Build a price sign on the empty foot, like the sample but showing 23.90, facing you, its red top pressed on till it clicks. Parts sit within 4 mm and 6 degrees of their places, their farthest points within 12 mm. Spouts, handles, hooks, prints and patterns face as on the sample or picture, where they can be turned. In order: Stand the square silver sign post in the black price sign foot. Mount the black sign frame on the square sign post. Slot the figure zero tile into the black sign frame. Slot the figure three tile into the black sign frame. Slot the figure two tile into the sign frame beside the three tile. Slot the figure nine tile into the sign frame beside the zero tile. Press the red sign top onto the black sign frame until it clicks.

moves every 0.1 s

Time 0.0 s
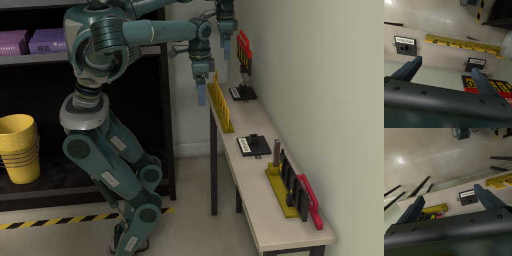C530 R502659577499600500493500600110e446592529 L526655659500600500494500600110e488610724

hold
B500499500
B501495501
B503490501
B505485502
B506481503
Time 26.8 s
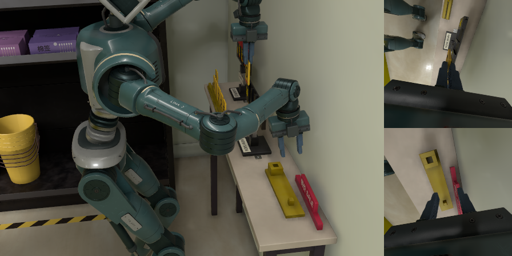C530 R572694541516599502598484510041e512640485 L542643600500600500599500512004e504592664

R522527479501502493500 L514504453
R515518485500501496500 L517507460
R508509493500500498500 L518509473
R503503498 L516510484
R500501500500500499500 L510506493
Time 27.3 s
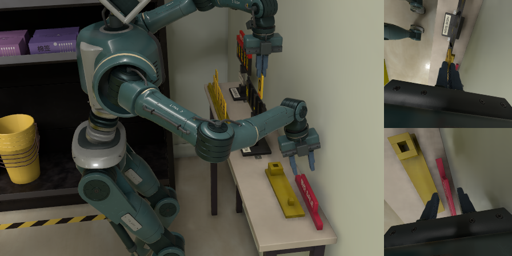C530 R579703535523597503597477508041e511643483 L551647582500600500599500512004e508597644

hold
hold
L500500501
L500501501
L500507500
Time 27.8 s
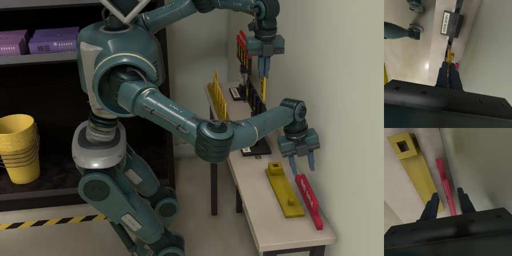C530 R579703535523597503597476508041e510643483 L552647581500600500599500512004e508597643

L500514500501499499500
L500516500
L500514500
L500518500
L500524500
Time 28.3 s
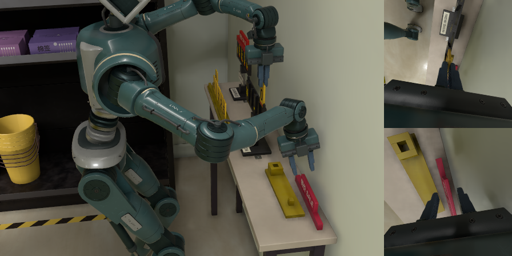C530 R579703535523597503597476508041e510643483 L552654581501600501599499513004e510600644

L500528500
L500529501
L501526501
L501521500
L500511500
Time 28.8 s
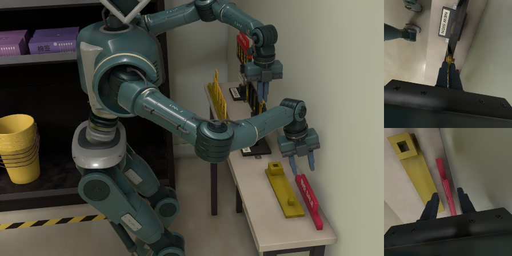C530 R579703535523597503597476508041e510643483 L552669581501600501599499513004e512606645

hold
L500501501
hold
L500501500501500500510
L500501500501500500509
hold
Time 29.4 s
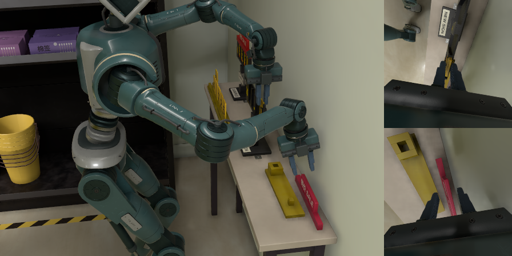C530 R579703535523597503597477508041e510643483 L552670581501600501599499513013e512606645

hold
L500498501500500500507
L499488505
L497478511499501500500
L489478525499507500500
